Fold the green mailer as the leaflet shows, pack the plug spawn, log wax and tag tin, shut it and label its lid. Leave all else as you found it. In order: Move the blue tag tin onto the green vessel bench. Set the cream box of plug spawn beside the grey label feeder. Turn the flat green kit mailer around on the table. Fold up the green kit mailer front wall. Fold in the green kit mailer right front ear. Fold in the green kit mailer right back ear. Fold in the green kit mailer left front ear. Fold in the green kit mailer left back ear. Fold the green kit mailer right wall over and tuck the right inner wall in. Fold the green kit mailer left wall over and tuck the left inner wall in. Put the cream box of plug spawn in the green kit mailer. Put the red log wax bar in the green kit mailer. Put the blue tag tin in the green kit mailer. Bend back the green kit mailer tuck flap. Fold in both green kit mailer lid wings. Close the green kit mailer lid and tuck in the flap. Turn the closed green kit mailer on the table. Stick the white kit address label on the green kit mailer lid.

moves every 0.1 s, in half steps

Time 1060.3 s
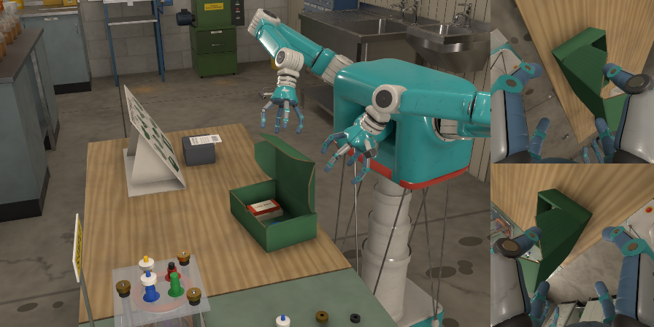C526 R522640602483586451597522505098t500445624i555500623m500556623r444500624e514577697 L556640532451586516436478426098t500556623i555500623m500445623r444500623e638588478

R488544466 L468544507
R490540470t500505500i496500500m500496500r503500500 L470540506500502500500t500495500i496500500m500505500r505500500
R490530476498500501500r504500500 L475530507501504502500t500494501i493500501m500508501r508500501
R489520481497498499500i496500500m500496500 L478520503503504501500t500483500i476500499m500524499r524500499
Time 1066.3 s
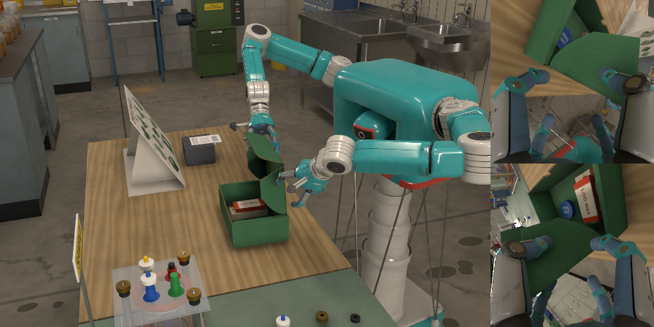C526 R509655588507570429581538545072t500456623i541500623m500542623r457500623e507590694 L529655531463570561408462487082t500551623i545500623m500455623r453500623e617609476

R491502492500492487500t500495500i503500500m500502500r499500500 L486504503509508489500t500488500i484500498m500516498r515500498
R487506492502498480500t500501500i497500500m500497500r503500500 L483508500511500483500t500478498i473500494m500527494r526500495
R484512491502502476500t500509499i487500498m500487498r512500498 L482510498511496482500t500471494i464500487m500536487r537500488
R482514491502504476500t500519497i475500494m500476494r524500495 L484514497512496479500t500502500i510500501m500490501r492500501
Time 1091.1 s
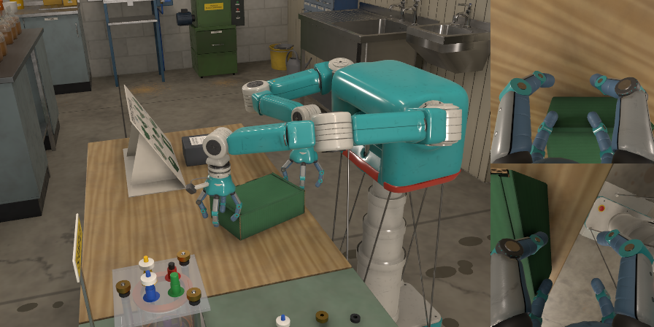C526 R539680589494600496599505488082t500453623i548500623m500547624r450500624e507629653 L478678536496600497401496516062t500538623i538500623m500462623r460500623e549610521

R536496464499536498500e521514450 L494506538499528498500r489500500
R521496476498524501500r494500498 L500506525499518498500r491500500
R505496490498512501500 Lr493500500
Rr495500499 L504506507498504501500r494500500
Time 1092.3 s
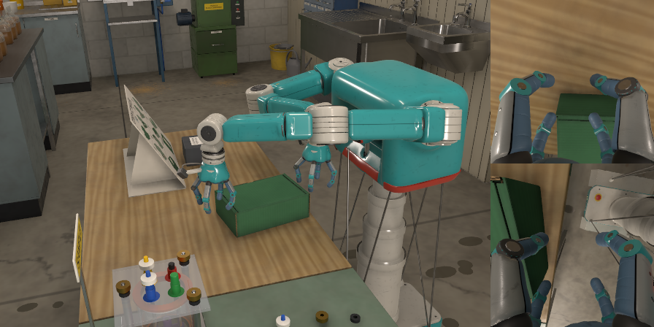C526 R548676585494600497595505468075t500456623i545500623m500544623r450500623e510629646 L475667537495600497404496528065t500538623i538500623m500459623r459500623e548606524

R488416527500492500500t500512500i488500500m500488500r513500500e483428525 L557448463500456500500r503500500
R477420544500484500500t500512500i488500500m500488500r512500500e478426546 L571466461500440500500e549440422
R460438567501468502500t500512500i488500500m500487500r512500500 L577478459500434500500
R445458591501454502500t500511500i488500500m500488500r512500500 L578482463502432499500
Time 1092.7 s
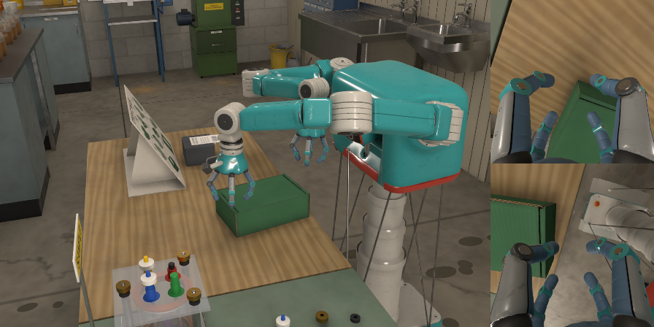C526 R544661592494600496597505477050t500469623i532500623m500532623r463500623e505616656 L487659530496600496400496495063t500538623i538500623m500462623r461500624e558593507

R436468602501448502500t500505500i495500500m500494500r512500500 L578484463502430499500
R434468603503446501500t500503500i495500500m500496500r505500500 L579482460500430500500
R436468602503446501500r505500500 L577482461500430500500
R435468605501446502500t500502500i496500499m500496499r503500499 L577482461502430499500
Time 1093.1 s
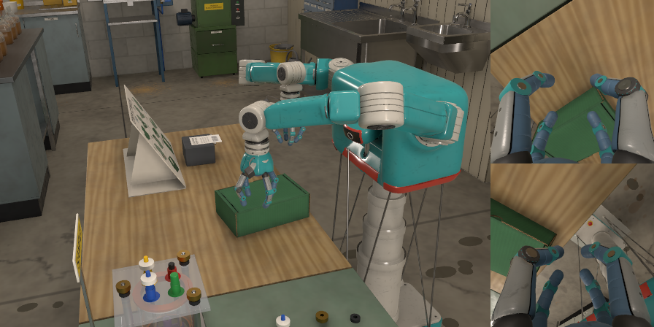C526 R528653616496600494598505520033t500477623i523500623m500523624r474500623e503615685 L505655520499600494420495440063t500538623i538500623m500462623r461500624e571586495

R435470605501446502500t500507497i490500496m500489495r510500496e530488636 L577482461502432499500
R440470597503448501500t500501500i499500500m500499500r503500500e540472622 L572484463499436498500e536488475
R465480559503468501500i502500501m500502501e529476571 L545488478499460498500e535484484
R488492519501488502500 L516494492
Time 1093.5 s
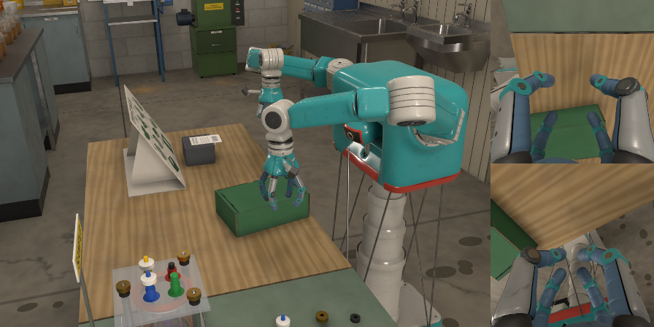C526 R516647635498600493586505551026t500480622i519500622m500519622r479500622e510611709 L519652512502600494452496413063t500538623i538500623m500462623r461500624e583581488

R498498501t500498501
L500500500500500500500
hold
hold
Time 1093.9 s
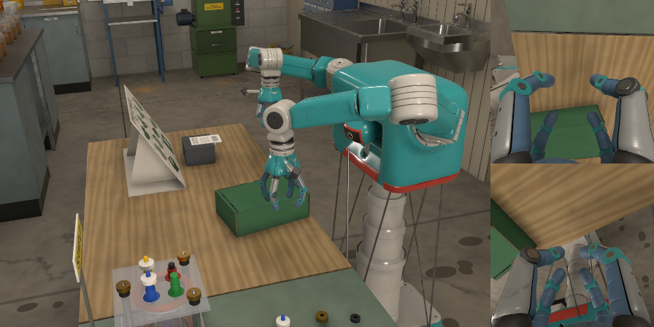C526 R516647635498600493585505552030t500478623i522500623m500522623r478500623e510611710 L519653512501600494453496412063t500538623i538500623m500462623r461500624e583581488

hold
R502500499499500498500
R503504497497498497500
R504508494494494496500e503502509
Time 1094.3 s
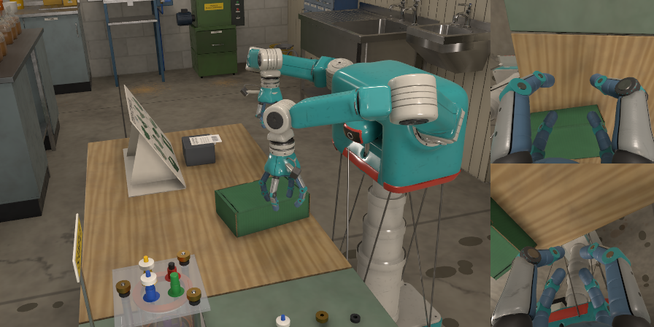C526 R516648635499600492585505553030t500478623i522500623m500522623r478500623e510611710 L519653512501600494452496412063t500538623i538500623m500462623r461500624e583581488

R506514494489488493500e508504516
R506518492487486492500e508510523
R507524489482484489500e511512526
R507526485477482489500e514516527
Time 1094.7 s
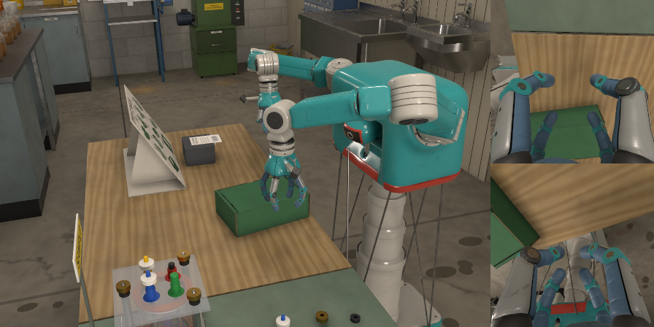C526 R517653633507598482579506561030t500478623i522500623m500522623r478500623e512613714 L519653512502600494452496412063t500538623i538500623m500462623r461500624e583581488

R507528485473480490500e517514530
R507528485468480492500e522516539
R505528484465480495500e524512538
R499528485461482498500e528516543
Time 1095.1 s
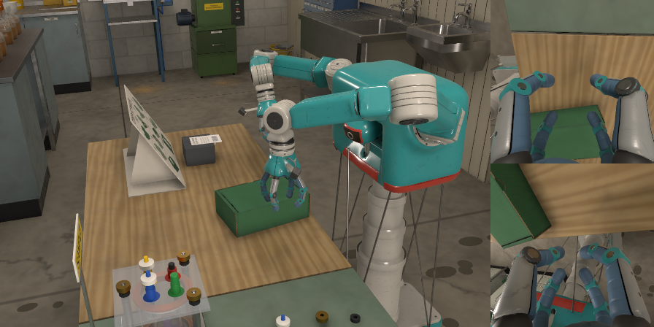C526 R519659629517591462570516569030t500478623i522500623m500522623r478500623e517616721 L519653512502600494452496412063t500538623i538500623m500462623r461500624e583581488

R494526487457484504500e533514546
R490524491456486509500e533510541
R484522495455490516500e536504543
R475522502455494522500e540504543 Le500502500
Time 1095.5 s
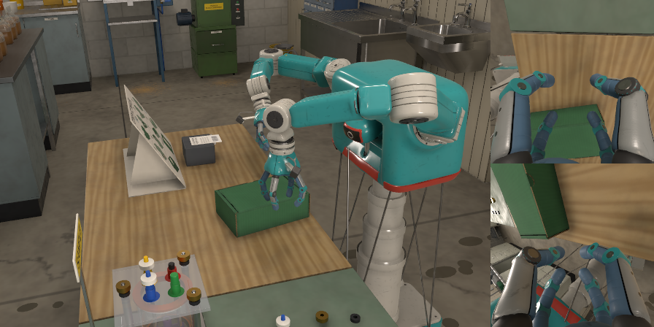C526 R516665626516576437561543567030t500478623i522500623m500522623r478500623e524618730 L519652512501600494452496412063t500538623i538500623m500462623r461500624e583581488

R467520509457500530500e543504544
R462514519462506536500e543494540
R460518531468510541500e543496538
R452514540473514545500e544494536
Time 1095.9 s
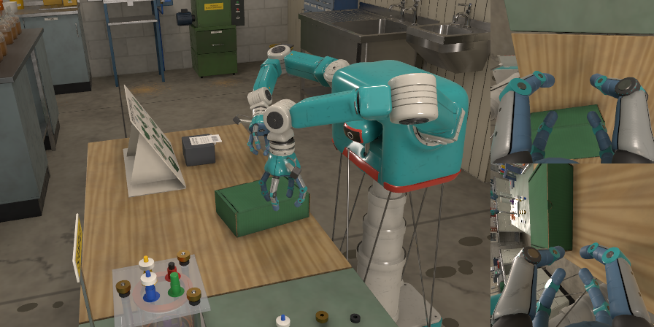C526 R507669630497557418547573549030t500478623i522500623m500522623r478500623e533618739 L519653512501600494452496412063t500538623i538500623m500462623r461500624e583581488

R451514553479518550500e543488532 Le498502501
R453512565487522553500
R455510573495524554500
R460508579502526554500e539480522
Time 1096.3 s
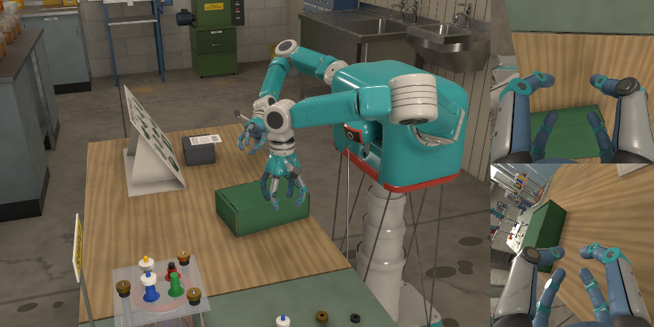C526 R496673643465541416521591536030t500478623i522500623m500522623r478500623e542614745 L519652512501600494452496412063t500538623i538500623m500462623r461500624e583581488

R462508587509528552500
R470506591514526548500
R474500589518526547500
R481498587521526543500
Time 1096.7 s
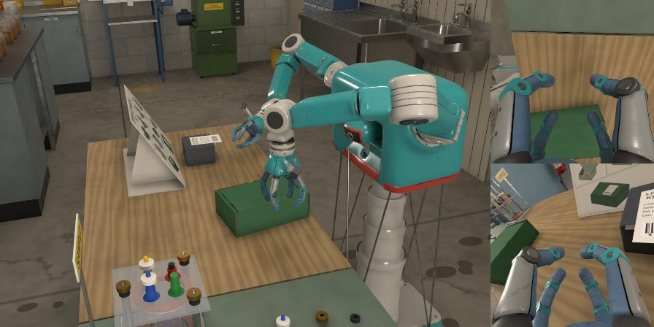C526 R489674663437531429495590544030t500478623i522500623m500522623r478500623e550609748 L519652512501600494452496412063t500538623i538500623m500462623r461500624e583581488

R488496582523524536500
R492494575524520532500
R495494565522518528500
R498494556519516523500
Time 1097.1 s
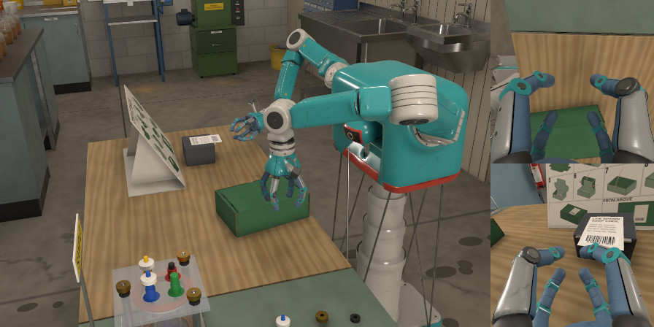C526 R487674678421525443483579559030t500478623i522500623m500522623r478500623e554605749 L519652512501600494452496412063t500538623i538500623m500462623r461500624e583581488

R500494544514514516500
R503494533512510511500
R503496520509506508500
R501496508
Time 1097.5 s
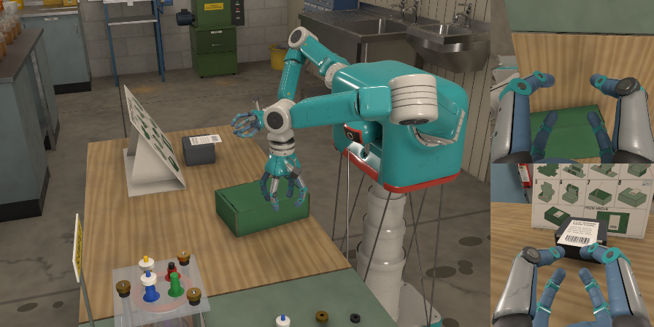C526 R487673688414521454480569569030t500478623i522500623m500522623r478500623e556603749 L519653512501600494452496412063t500538623i538500623m500462623r461500624e583581488

hold
hold
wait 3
R499496498
hold
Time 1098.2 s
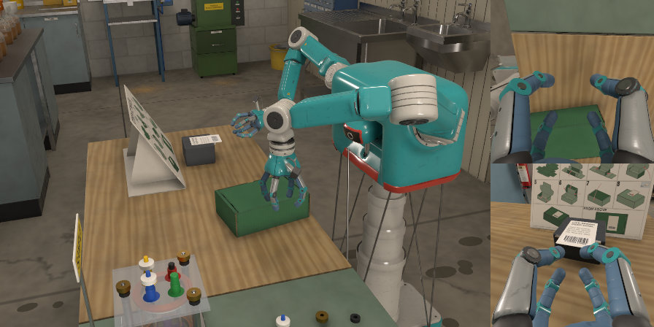C526 R486673688414521454480569569030t500478623i522500623m500522623r478500623e556603749 L519653512501600494452496412063t500538623i538500623m500462623r461500624e583581488

hold
R483506493
R464514487
R456516483
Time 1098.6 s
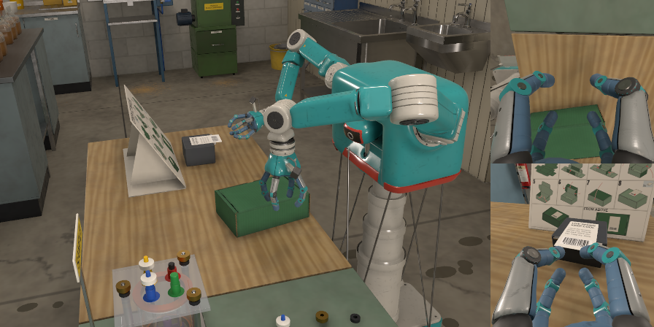C526 R482674686414521454480569569030t500478623i522500623m500522623r478500623e554606749 L519652512501600494452496412063t500538623i538500623m500462623r461500624e583581488

R456516483500498500500
R461512484
R465510485
R469506483
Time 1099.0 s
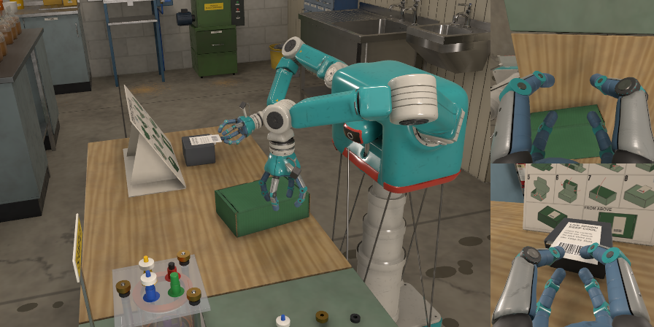C526 R473678682414521453479569569030t500478623i522500623m500522623r478500623e549614748 L519653512501600494452496412063t500538623i538500623m500462623r461500624e583581488

R476504485
R487500492
hold
hold
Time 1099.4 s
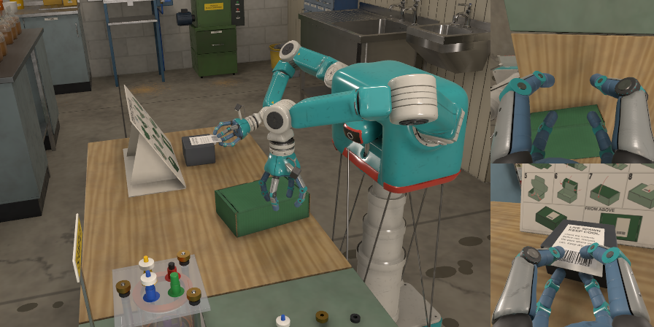C526 R470678680414521453479569569030t500478623i522500623m500522623r478500623e547616748 L519653512501600494452496412063t500538623i538500623m500462623r461500624e583581488

Rt500505500i496500500m500495500r504500500
Ri495500500r505500500
Rt500506500i495500500m500494500r505500500
Rt500506500i494500500m500494500r505500500
Rt500505500i495500500m500494500r505500500
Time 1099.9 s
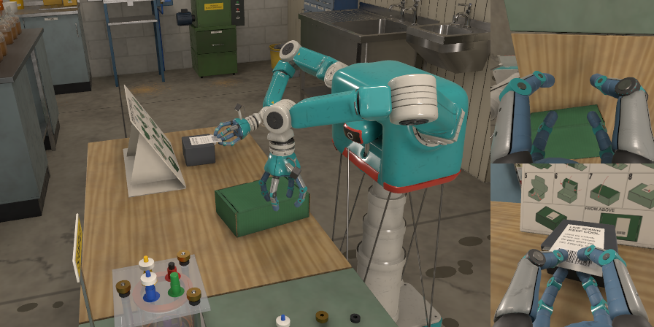C526 R470678680414521453479569569019t500484623i517500623m500516624r483500623e547616748 L519653512501600494452496412063t500538623i538500623m500462623r461500624e583581488

Rt500506500i494500500m500494500r505500500
Rt500506500i494500500m500494500r506500500
Rt500506500i494500500m500494500r506500500
Rt500506500i494500500m500494500r506500500
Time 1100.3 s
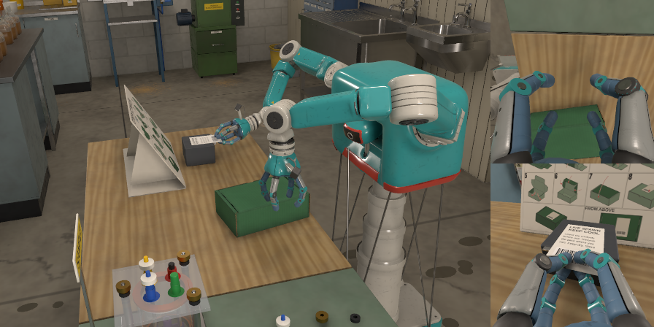C526 R470678680414521453479569569006t500491624i511500624m500510624r489500624e547616748 L519653512501600494452496412063t500538623i538500623m500462623r461500624e583581488

Rt500500499i494500499m500493499r506500499
Ri493500499r506500499
Rt500506497i494500497m500493496r506500497
Rt500513494i486500491m500485490r514500491
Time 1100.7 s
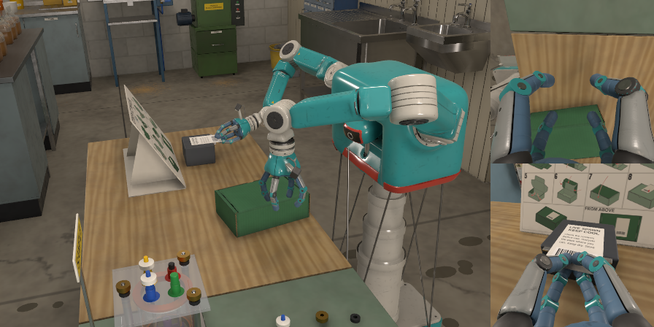C526 R470678680414521453479569569002t500492623i508500624m500507624r492500624e547616748 L519653512501600494452496412063t500538623i538500623m500462623r461500624e583581488

Rt500519490i478500484m500477483r522500484
Rt500516490m500478484r521500485
Rt500512493i482500488m500481488r517500489
Rt500513492i480500486m500479486r519500487
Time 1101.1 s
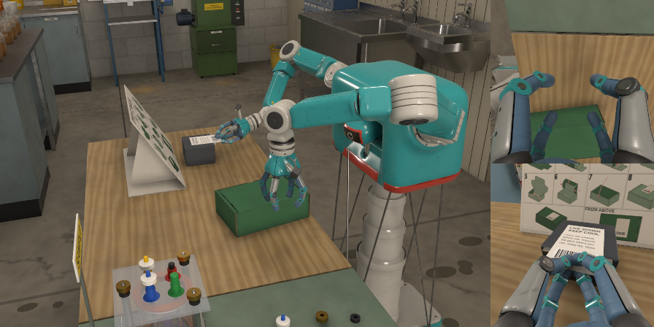C526 R469678680414521453479569569000t500494623i507500623m500506623r493500623e547616748 L519653512501600494452496412063t500538623i538500623m500462623r461500624e583581488

R503500501t500515490i478500484m500477484r521500485
Rt500517489i476500482m500475482r523500483
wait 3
R503498501
R503492501
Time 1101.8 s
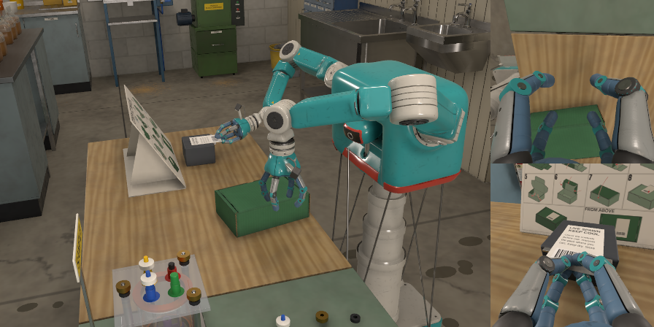C526 R469678680414520453479569569000t500494623i507500623m500506623r494500623e547616748 L519653512501600494452496412063t500538623i538500623m500462623r461500624e583581488

R503484501
R503478501
R503472501
R503464501t500514492i480500486m500479485r519500487
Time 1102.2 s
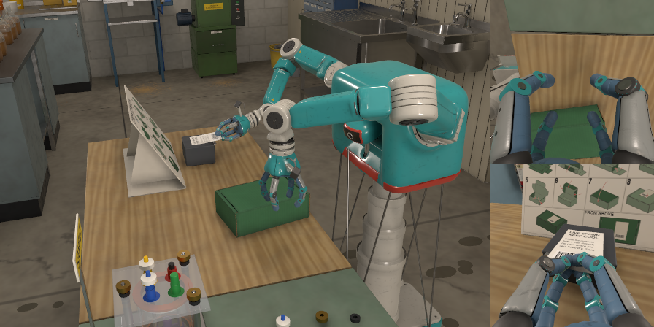C526 R470675680414521453479569569000t500494623i506500623m500506623r494500623e548613748 L519653512501600494452496412063t500538623i538500623m500462623r461500624e583581488

R502458499t500511494i483500489m500482488r516500490
R502452499
R502448499
R503446501t500512493
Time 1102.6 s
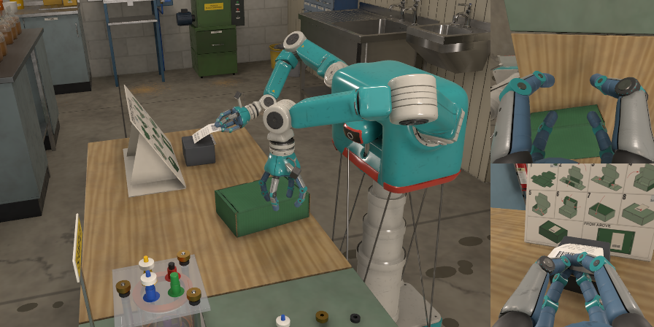C526 R470666680414521453479569569000t500494623i507500623m500506623r493500623e551606748 L519653512501600494452496412063t500538623i538500623m500462623r461500624e583581488

R502450499
R500468500
hold
hold
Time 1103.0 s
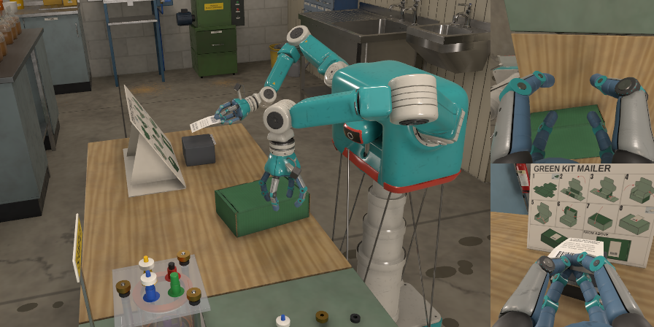C526 R470658680414521453479569569000t500494623i507500623m500506623r493500623e553602748 L519653512501600494452496412063t500538623i538500623m500462623r461500624e583581488

hold
R510472469500490500500
R520448436500480500500i482500488r516500490
R525444419502476499500
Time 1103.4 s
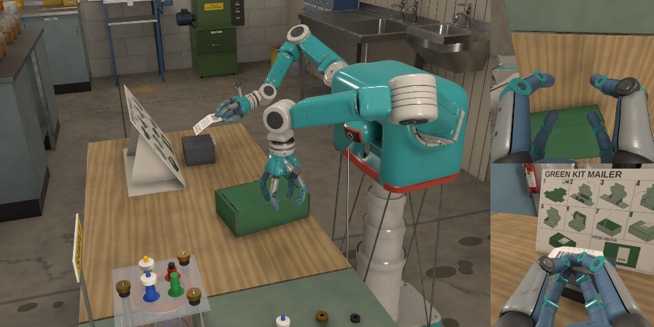C526 R471653673418521447474569567000t500494623i507500623m500506623r493500623e554600748 L519653512501600494452496412063t500538623i538500623m500462623r461500624e583581488

R526452417502474499500
R528464410500472500500
R528472404500470500500
R527476402500470500500
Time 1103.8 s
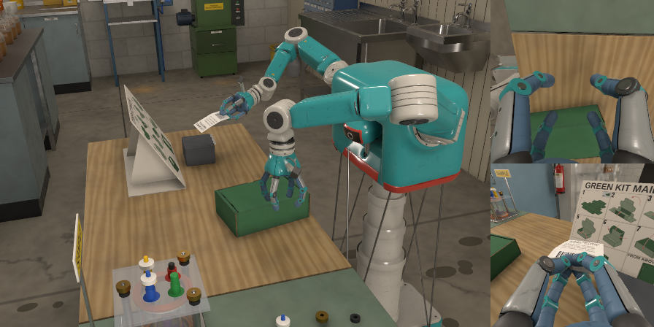C526 R477645653430522431461569561000t500494623i507500623m500506623r493500623e549603746 L519653512501600494452496412063t500538623i538500623m500462623r461500624e583581488

R529478401501468502500
R531480398501468502500e438518466
R527482406502472499500i481500487m500482489e438508460
R516488442502482499500
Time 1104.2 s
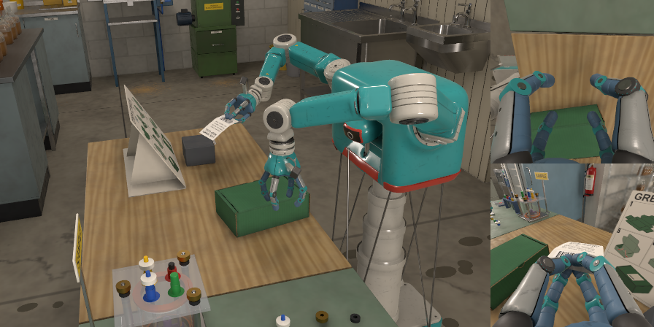C526 R483641631448522418448569551000t500494623i507500623m500506623r493500623e536608740 L519652512501600494452496412063t500538623i538500623m500462623r461500624e583581488

R506496481
R503496501
hold
hold
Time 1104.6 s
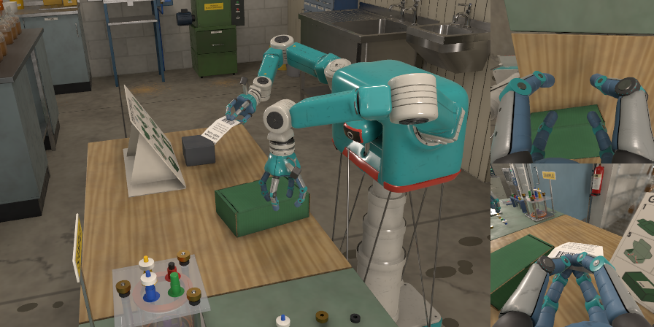C526 R484641628450522416447568550000t500494623i507500623m500506624r493500623e534608739 L519653512501600494452496412063t500538623i538500623m500462623r461500624e583581488

hold
hold
R501498502
hold
Rt500511494i480500486r515500491
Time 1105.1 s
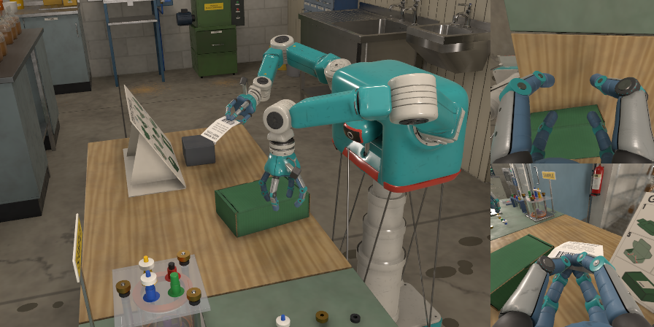C526 R484641629450522416447569550000t500494623i507500623m500506624r493500623e534608739 L519653512501600494452496412063t500538623i538500623m500462623r461500624e583581488

R503498501
hold
hold
R500498494500496500500
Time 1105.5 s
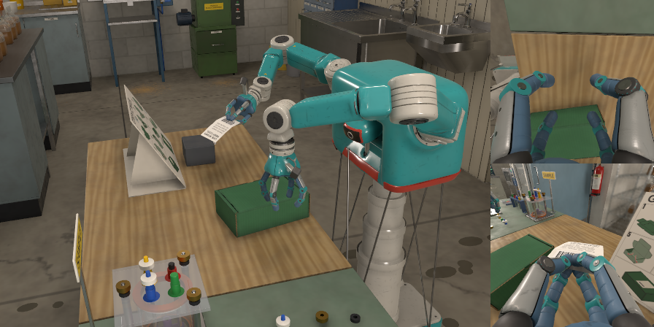C526 R484641629450522416447569550000t500494623i506500623m500506624r493500623e535608739 L519653512501600494452496412063t500538623i538500623m500462623r461500624e583581488

R496500482500490500500
R491502469500484500500
R488504458500478500500
R487506445500470500500
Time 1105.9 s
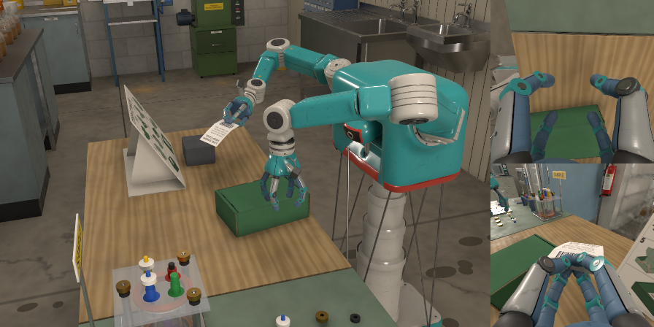C526 R482642622460522411442569543000t500494623i506500623m500506624r493500623e529611735 L519653512501600494452496412063t500538623i538500623m500462623r461500624e583581488

R490506436502466499500
R495506430502462499500
R499506424503456501500i479499485m499483489
R505508422501454502500
